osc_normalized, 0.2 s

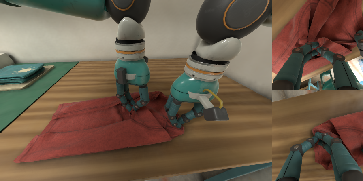R 373 -58 27, 0 0 -100, -22 97 0, 0, tips 0 -7 146, 12 1 147, -12 4 148. L 378 77 46, -1 -2 -100, -29 -96 3, 0, tips 0 6 146, 12 -4 148, -12 -4 146. Base. Head 14 37. Camera 192 21 252, 77 20 -61, 25 -97 0

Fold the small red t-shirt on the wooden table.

[0.000, 0.000, 0.000, 0.000, 0.000, 0.000, 1.00, 0.000, 0.000, 0.000, 0.000, 0.000, 0.000, 0.000, 0.000, 0.000, 0.048, 0.014, 0.012, 0.018, -0.008, -0.051, 0.99, 0.000, 0.000, 0.000, 0.000, 0.000, 0.000, 0.000, 0.000, 0.000, 0.000, 0.000, 0.000, 0.000, 0.000]
